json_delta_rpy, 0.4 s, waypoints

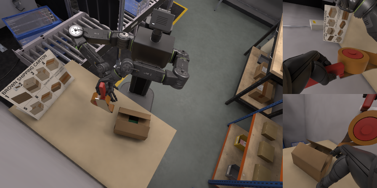R 402 -150 1001, 2 56 -83, 98 17 14, 81, tips 13 -11 103, 18 88 105, 3 90 105, -11 90 102, -23 86 86. L 524 -194 1208, 73 4 -69, 4 99 11, 15, tips 12 -24 104, 16 -53 106, 3 -52 106, -11 -51 102, -23 -51 92. Base. Camera 898 -32 1972, -50 4 -87, -23 96 18

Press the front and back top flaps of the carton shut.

{"right": {"position": {"x": 58.6, "y": 159.1, "z": -6.5}, "rotation": {"roll": 4.6, "pitch": 1.2, "yaw": 5.1}, "index": {"index_x": -0.8, "index_y": 2.2, "index_z": -1.2}, "ring": {"ring_x": 0.0, "ring_y": 0.2, "ring_z": -0.1}, "little": {"little_x": 0.0, "little_y": -0.4, "little_z": 0.0}}, "left": {"position": {"x": -0.9, "y": 0.1, "z": 1.8}, "rotation": {"roll": -0.2, "pitch": -0.2, "yaw": 0.1}, "grip": 0.01, "thumb": {"thumb_x": 2.3, "thumb_y": -40.9, "thumb_z": -24.0}, "index": {"index_x": 1.0, "index_y": 25.9, "index_z": -12.2}, "middle": {"middle_x": 1.3, "middle_y": 10.3, "middle_z": -4.3}, "ring": {"ring_x": 1.3, "ring_y": 7.1, "ring_z": -2.8}, "little": {"little_x": 0.6, "little_y": 1.6, "little_z": -0.4}}, "base": {"forward": 0.0, "left": -0.1, "turn_left": 0.0}}
